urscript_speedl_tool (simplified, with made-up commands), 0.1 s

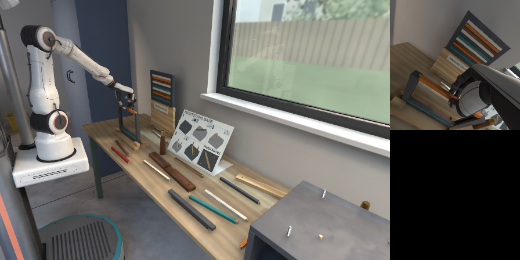R -455 450 1461, 8 99 7, 75 -11 66, 7, tips 21 53 175, 33 82 177, 9 82 177, -15 61 79, -31 59 72. Base. Camera 1461, 2 38 93, 100 -5 0

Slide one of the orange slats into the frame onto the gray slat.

speedl(in_tool([0.001, -0.008, 0.039, 0.00, 0.00, 0.00]), a=5)
rq_move(255)
set_thumb([0.000, 0.000, 0.000])
set_index([0.000, 0.000, 0.000])
set_middle([0.000, 0.000, 0.000])
set_ring([0.000, 0.000, 0.000])
set_little([0.000, 0.000, 0.000])
set_base([0.000, 0.000, 0.00])
